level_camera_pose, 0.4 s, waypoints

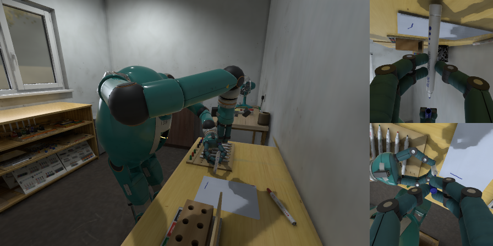R 137 232 586, 0 94 33, 2 33 -94, 0, tips 0 -10 145, 12 6 147, -12 7 147. L 137 350 631, 2 35 -94, 100 0 2, 7, tips 0 13 145, 12 -11 146, -12 -11 146. Base. Camera 428, 0 28 96, 100 -1 0
R534558397500594533502533406000t500500500i500500500m500500500 L534588408502535406600500502007t500500500i500500500m500500500 B500500500

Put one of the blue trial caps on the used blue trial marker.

R534562397502595532502532405000t500503499i500498499m500496498 L534588408502535406600500502000t500478489i500520490m500519490
